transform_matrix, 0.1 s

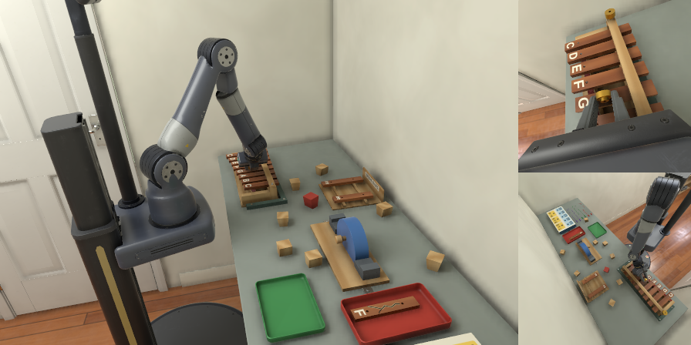R 416 247 78, 14 69 -71, 98 -20 -1, 26. Base. Camera -17 -1040 737, 30 84 -45, 92 -38 -9
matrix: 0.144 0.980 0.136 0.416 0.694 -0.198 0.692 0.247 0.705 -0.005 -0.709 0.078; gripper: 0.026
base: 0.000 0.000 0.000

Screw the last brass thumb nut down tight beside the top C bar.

matrix: 0.144 0.980 0.136 0.416 0.694 -0.198 0.692 0.247 0.705 -0.005 -0.709 0.077; gripper: 0.020
